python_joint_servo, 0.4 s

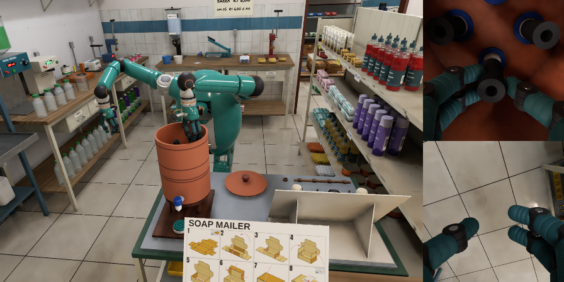R joints 76 116 -77 119 104 -73 -69, 307 -474 980, 0 0 -100, 2 100 0, 28, tips 0 -23 145, 12 22 146, -12 22 147. L joints 112 52 -76 75 -72 101 -73, 523 156 1141, -1 0 -100, -52 -85 0, 17, tips 0 18 145, 12 -17 147, -12 -16 146. Torso joints 479. Base. Camera 1433 622 1666, -81 -34 -47, -36 93 -4
right.servo_j([1.319, 2.027, -1.349, 2.084, 1.818, -1.279, -1.206])
right.gripper.move(0.028)
right.move_thumb(0.000, -0.023, 0.145)
right.move_index(0.012, 0.022, 0.146)
right.move_middle(-0.012, 0.022, 0.147)
left.servo_j([1.957, 0.908, -1.329, 1.302, -1.260, 1.769, -1.268])
left.gripper.move(0.017)
left.move_thumb(0.000, 0.018, 0.145)
left.move_index(0.012, -0.017, 0.147)
left.move_middle(-0.012, -0.016, 0.146)
torso.move(0.479)
base.move(0.000, 0.000, 0.000)

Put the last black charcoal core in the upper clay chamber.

left.servo_j([1.944, 0.915, -1.332, 1.332, -1.268, 1.755, -1.252])
left.gripper.move(0.002)
left.move_thumb(0.000, 0.014, 0.144)
left.move_index(0.012, -0.013, 0.146)
left.move_middle(-0.012, -0.014, 0.146)
